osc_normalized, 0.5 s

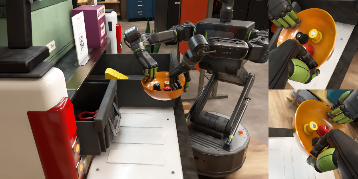R 555 -156 262, 3 -7 -100, 7 100 -7, 0, tips 15 36 124, 17 50 124, 5 53 123, -13 55 122, -28 55 108. L 567 31 267, -8 18 -98, 1 98 18, 1, tips 14 -35 124, 17 -49 123, 4 -53 124, -13 -57 122, -29 -57 109. Camera 1388 430 721, -69 -56 -45, -62 78 -3

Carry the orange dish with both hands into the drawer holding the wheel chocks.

[-0.316, -0.332, 0.079, 0.010, -0.004, 0.023, 1.00, -0.013, 0.000, 0.000, 0.000, 0.000, 0.000, 0.000, 0.000, 0.000, 0.005, -0.007, -0.007, 0.007, -0.005, 0.000, -0.331, -0.336, 0.076, -0.014, 0.003, 0.015, 1.00, 0.000, 0.000, 0.000, 0.002, -0.031, 0.024, -0.002, 0.010, -0.007, 0.000, 0.000, 0.000, 0.000, 0.000, 0.000]
